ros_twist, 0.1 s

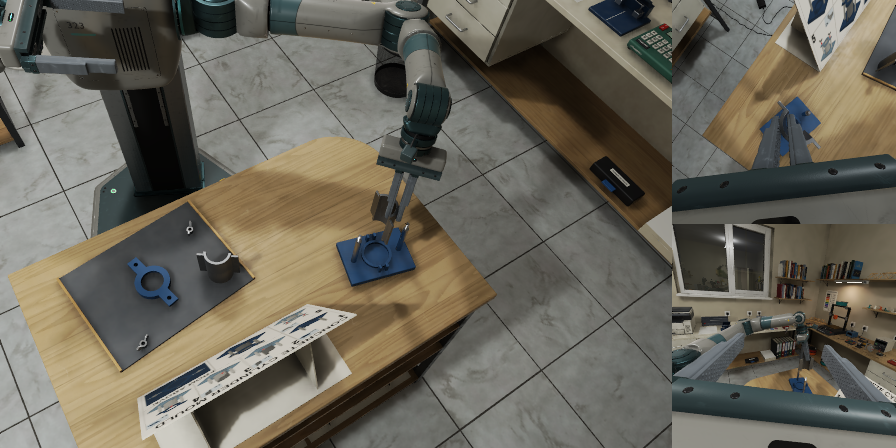R 367 72 1361, 6 100 -7, 100 -6 -6, 128. L 573 582 1046, 32 -14 -94, -39 -92 1, 12. Base. Camera 1174 267 2052, -50 16 -85, 15 98 10

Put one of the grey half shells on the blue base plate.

right_twist: {linear: {x: 0.000, y: 0.000, z: 0.000}, angular: {x: 0.00, y: 0.00, z: 0.00}}
right_gripper: {position: 0.128}
left_twist: {linear: {x: -0.003, y: 0.025, z: 0.000}, angular: {x: 0.00, y: 0.00, z: 0.00}}
left_gripper: {position: 0.000}
cmd_vel: {linear: {x: 0.000, y: 0.000}, angular: {z: 0.00}}
